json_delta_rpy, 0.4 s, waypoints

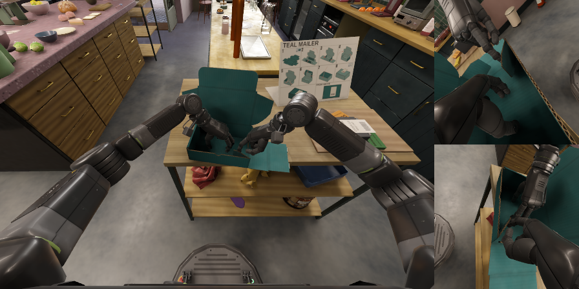R 426 -146 924, -19 -14 -97, 56 80 -22, 0, tips 33 78 94, 28 114 118, 6 40 64, -10 38 59, -22 38 55. L 509 -6 867, 1 1 -100, 14 99 1, 55, tips 15 -13 124, 24 -83 125, 7 -83 125, -10 -40 64, -22 -39 57. Base. Head 0 49. Camera 81 -1 1399, 64 0 -77, 0 -100 0

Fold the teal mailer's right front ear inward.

{"right": {"position": {"x": -1.3, "y": 4.7, "z": 2.5}, "rotation": {"roll": -1.3, "pitch": 2.2, "yaw": 0.4}, "thumb": {"thumb_x": -0.1, "thumb_y": 0.0, "thumb_z": -0.1}, "index": {"index_x": 1.0, "index_y": -0.1, "index_z": 1.2}, "middle": {"middle_x": 0.0, "middle_y": 0.0, "middle_z": -0.1}, "ring": {"ring_x": 0.0, "ring_y": 0.0, "ring_z": -0.1}, "little": {"little_x": 0.2, "little_y": 0.0, "little_z": -0.1}}, "left": {"position": {"x": -1.0, "y": 2.7, "z": -9.9}, "rotation": {"roll": 0.6, "pitch": 0.2, "yaw": 0.0}, "grip": 0.63, "thumb": {"thumb_x": -0.1, "thumb_y": 3.6, "thumb_z": 0.0}, "index": {"index_x": -0.3, "index_y": -0.7, "index_z": 0.1}, "middle": {"middle_x": 0.0, "middle_y": -1.9, "middle_z": 0.8}, "ring": {"ring_x": 0.1, "ring_y": -0.1, "ring_z": 0.3}, "little": {"little_x": 0.9, "little_y": 0.1, "little_z": 1.4}}, "base": {"forward": -0.1, "left": -0.2, "turn_left": 0.0}, "head": {"pan": 0.2, "tilt": -0.1}}
